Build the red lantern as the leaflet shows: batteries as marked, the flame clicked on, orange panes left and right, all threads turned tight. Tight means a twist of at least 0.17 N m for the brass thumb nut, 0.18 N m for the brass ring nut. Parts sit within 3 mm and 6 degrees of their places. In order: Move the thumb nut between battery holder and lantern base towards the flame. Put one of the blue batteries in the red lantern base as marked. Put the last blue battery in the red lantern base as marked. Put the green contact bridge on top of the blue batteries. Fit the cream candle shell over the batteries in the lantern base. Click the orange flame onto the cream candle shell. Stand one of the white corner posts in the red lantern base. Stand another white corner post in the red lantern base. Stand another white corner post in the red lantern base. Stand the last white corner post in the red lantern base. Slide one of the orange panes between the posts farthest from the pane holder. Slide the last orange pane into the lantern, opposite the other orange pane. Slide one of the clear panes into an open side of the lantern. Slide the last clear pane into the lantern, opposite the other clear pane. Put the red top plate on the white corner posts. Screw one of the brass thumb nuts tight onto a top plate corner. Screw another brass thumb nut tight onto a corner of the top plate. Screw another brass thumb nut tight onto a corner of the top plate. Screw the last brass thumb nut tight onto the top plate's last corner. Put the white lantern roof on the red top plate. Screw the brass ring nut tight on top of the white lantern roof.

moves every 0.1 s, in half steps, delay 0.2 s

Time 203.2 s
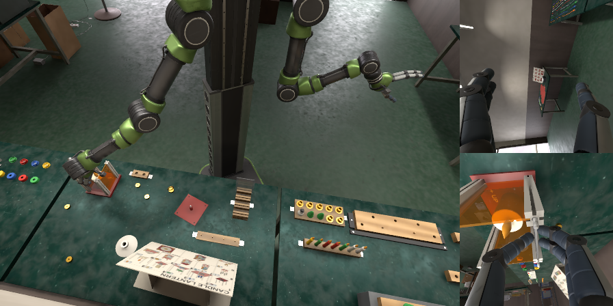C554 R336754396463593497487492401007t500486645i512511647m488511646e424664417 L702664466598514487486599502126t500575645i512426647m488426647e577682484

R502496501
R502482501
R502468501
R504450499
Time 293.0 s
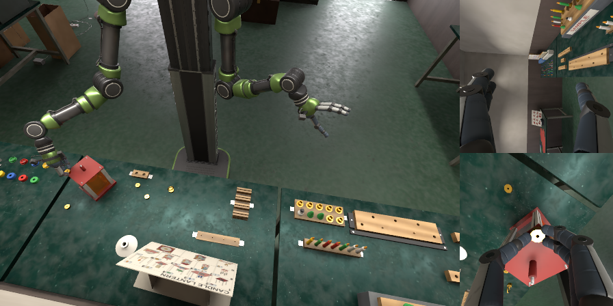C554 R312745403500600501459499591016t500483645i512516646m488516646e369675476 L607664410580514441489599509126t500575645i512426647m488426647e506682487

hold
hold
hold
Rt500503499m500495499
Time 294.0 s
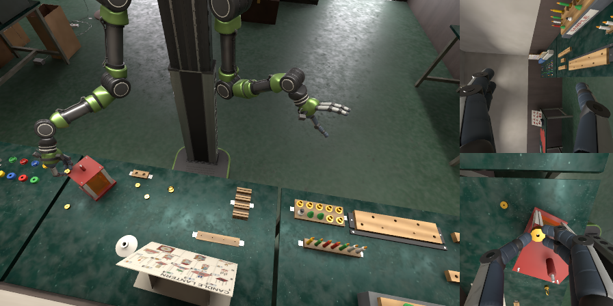C554 R312745403500600500505500600016t500484645i512517646m488517647e374678480 L607664410580514441489599509126t500575645i512426647m488426647e506682487

R499496502500362500500t500497500i500503500
R499496502499354498500t500498500m500502500
R501496502499352498500
R501496502499352498500t500498500i500501500
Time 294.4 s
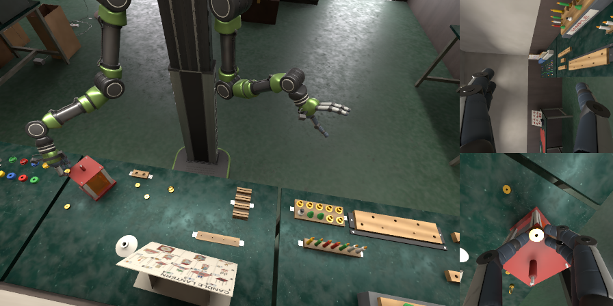C554 R312745403499600501453499588025t500479645i512521646m488521647e368675476 L607664410580514441489599509126t500575645i512426647m488426647e506682487

R501496502501352498500m500501500
R501494502501354498500
R501494502503354497500
R503494503503354497500
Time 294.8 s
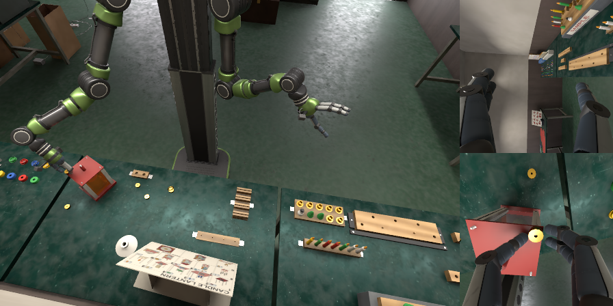C554 R312745404498600500407499537027t500478645i512521646m488522647e357667465 L607664410580514441489599509126t500575645i512426647m488426647e506682487

R501494502502352499500
R503496503502352499500
R501496502502352501500
R501496502502352501500
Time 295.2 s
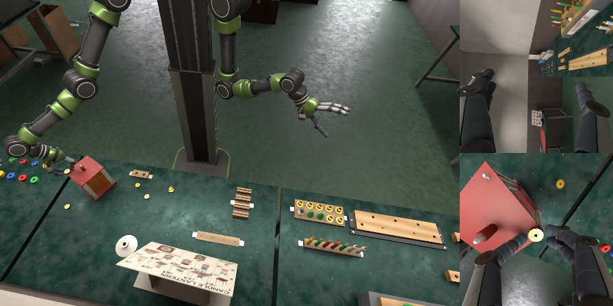C554 R312745403499600499413499451028t500477645i512522646m488522647e352658454 L607664410580514441489599509126t500575645i512426647m488426647e506682487

R501496502502352501500
R499496502501352502500
R499498502499352502500
R499500502498352501500
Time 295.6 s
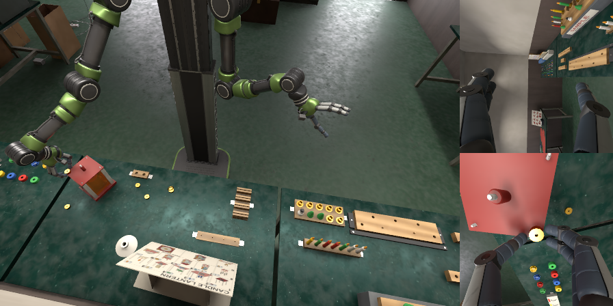C554 R312745403500600498466499406028t500477645i512522646m488523647e357659451 L607664410580514441489599509126t500575645i512426647m488426647e506682487

R499502502498352501500
R499504502496352501500
R499504502496352501500
R499504502496352499500
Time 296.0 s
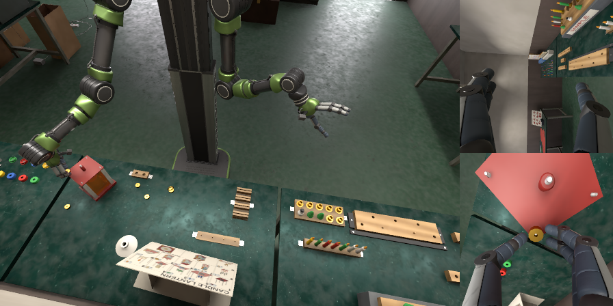C554 R312745403502600498543497410028t500477645i512522646m488523647e367667459 L607664410580514441489599509126t500575645i512426647m488426647e506682487

R500500500498358499500
R498498499498396501500
R498498499497440503500
R498498501
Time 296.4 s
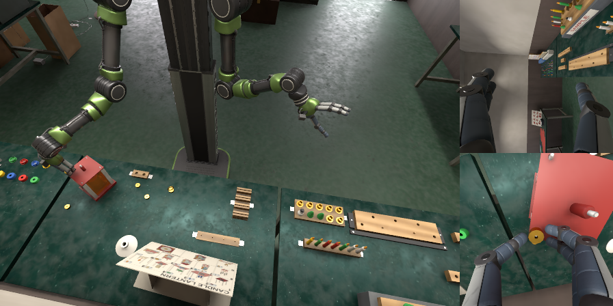C554 R312746403506600500597494478028t500477645i512522646m488523647e374674469 L607664410580514441489599509126t500575645i512426647m488426647e506682487

hold
hold
hold
hold
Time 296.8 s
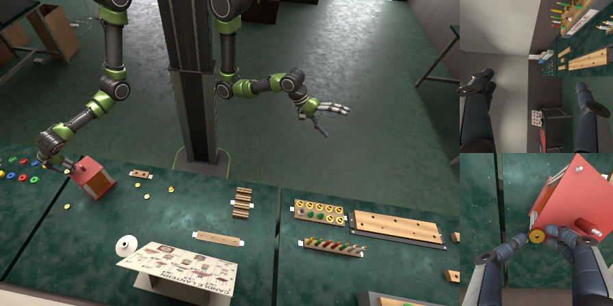C554 R312746403505600501600495504028t500477645i512522646m488523647e376676473 L607664410580514441489599509126t500575645i512426647m488426647e506682487

R499498502500494500500t500504500i500496500m500495500
R498498501501490498500
Rt500504500i500496500m500495500
Rt500504500i500496500m500495500
Rt500504500i500496500m500495500
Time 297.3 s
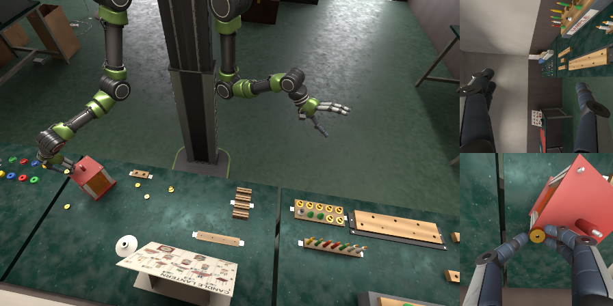C554 R311746403505600501600495506023t500479645i512520646m488520647e376676473 L607664410580514441489599509126t500575645i512426647m488426647e506682487

Rt500504500i500501500m500498500
Rt500504498i500496498m500495498
R499500502500504500500t500517492i500486494m500486494
R499500502500522500500t500527485i500476490m500476489
R499498502500542500500t500530482i500474488m500474487
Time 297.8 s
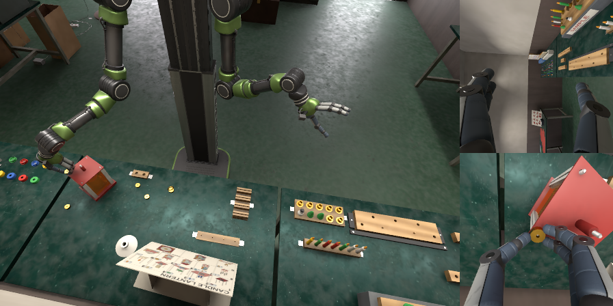C554 R311746403506600501599494508018t500483646i512519647m488517647e376676473 L608664410580514441489599509126t500575645i512426647m488426647e506682487

R499498504499558502500
R501498504499566502500t500528484m500477489
R501496504499570502500
R501496504500572500500
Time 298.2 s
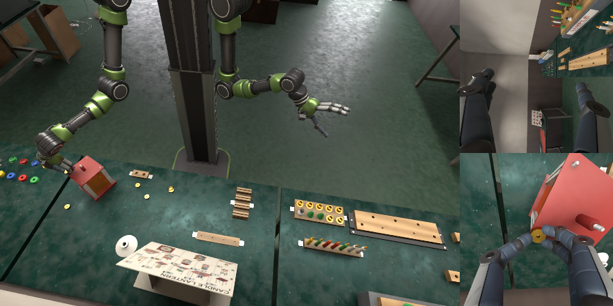C554 R311746403506600500599494491012t500486643i512517646m488514646e375675471 L607664410580514441489599509126t500575645i512426647m488426647e506682487

R501496504500572500500
R501496504500572500500
R501496504502572501500
R501496504502568501500
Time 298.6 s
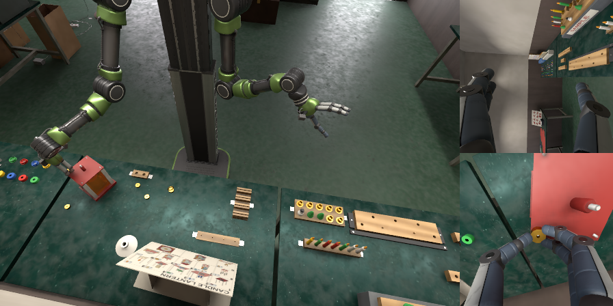C554 R311746403505600497591494459012t500486643i512517646m488514646e372673467 L607664410580514441489599509126t500575645i512426647m488426647e506682487

R501496502502550501500
hold
hold
hold
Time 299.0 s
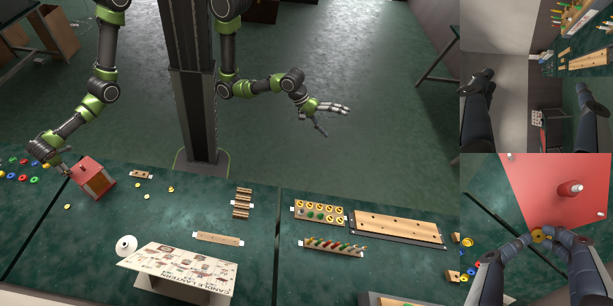C554 R311746404504600496567495426012t500486643i512517646m488514646e369670462 L607664410580514441489599509126t500575645i512426647m488426647e506682487

R501496502500502500500
hold
hold
hold
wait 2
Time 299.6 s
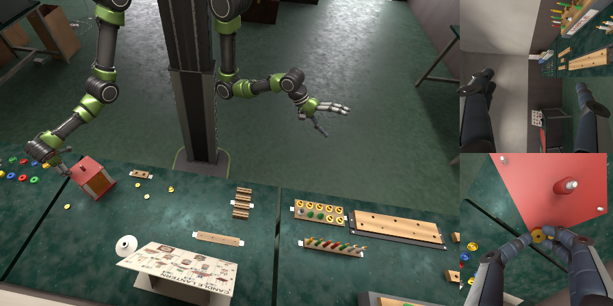C554 R311746404504600496563495422012t500486643i512517646m488514646e368669461 L607664410580514441489599509126t500575645i512426647m488426647e506682487

hold
R502496501
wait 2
R504494501500522500500
R504494501500544500500
R503494503500562500500
R503494503500564500500
R501494502500548500500
R501494502500528500500
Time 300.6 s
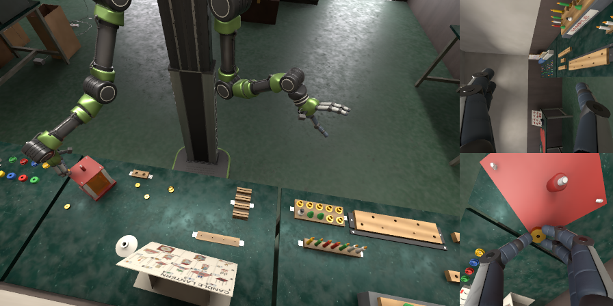C554 R311746404503600496553495415012t500486643i512517646m488514646e366668459 L607664410580514441489599509126t500575645i512426647m488426647e506682487

hold
hold
R502494501
Rt500527485i500474488
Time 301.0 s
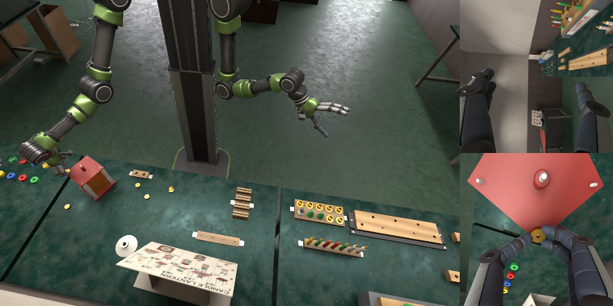C554 R311746404502600495531494405012t500486643i512517646m488514646e364666458 L607664410580514441489599509126t500575645i512426647m488426647e506682487

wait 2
R501494498505502504500t500514494i500486495m500488495
R501494498509494505500t500501500i500500501m500499500
R501494496507454504500t500499500i500502500m500502500
R501494498503410503500t500498499i500503500m500503500
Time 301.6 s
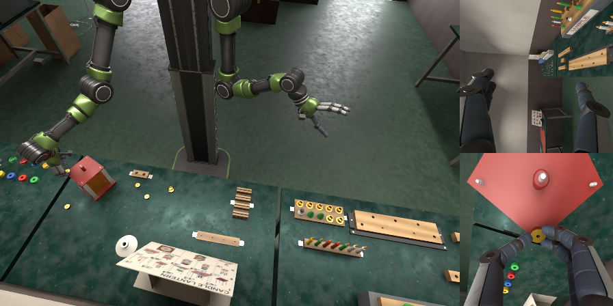C554 R311746404502600495530495405012t500486643i512517646m488513646e364666457 L607664410580514441489599509126t500575645i512426647m488426647e506682487

R501494498500372500500t500498499i500504499m500504500
R502494501498354499500
R501498502499346498500i500501500
R501500504500344500500
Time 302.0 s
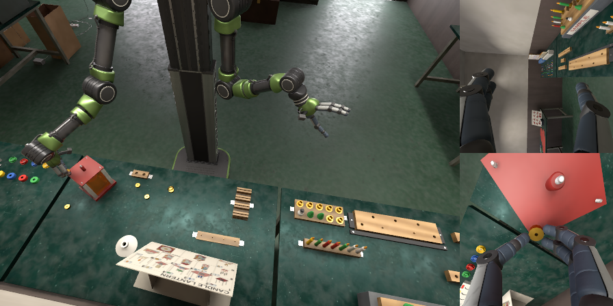C554 R311745403501600498554498416019t500481644i512519646m488515646e368669460 L607664410580514441489599509126t500575645i512426647m488426647e506682487

R501500504500344500500
R499500504500352500500t500501500
R497498503499392502500
R497498503497438503500
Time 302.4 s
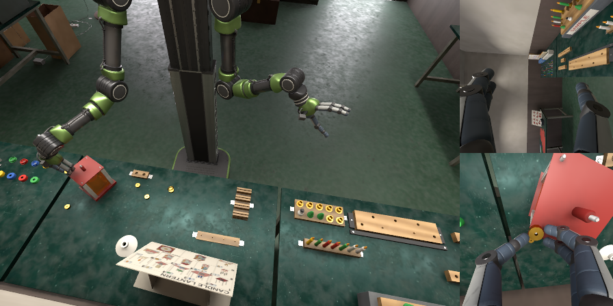C554 R312745402505600500600495493022t500480644i512521646m488518646e375675471 L607664411580514441489599509126t500575645i512426647m488426647e506682487

Rt500499500i500501500m500503500
R499498502t500497501m500504500
hold
Rt500497502i500501501
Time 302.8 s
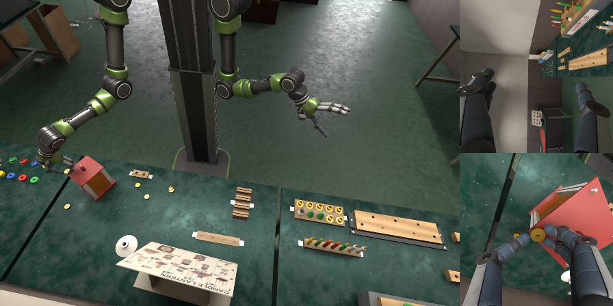C554 R311745403504600502592495539021t500481644i512520646m488518646e377677476 L607664410580514441489599509126t500575645i512426647m488426647e506682487

Rt500498501i500501501
Rm500501501
Rt500499500
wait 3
R499500502
R499502502
hold
hold
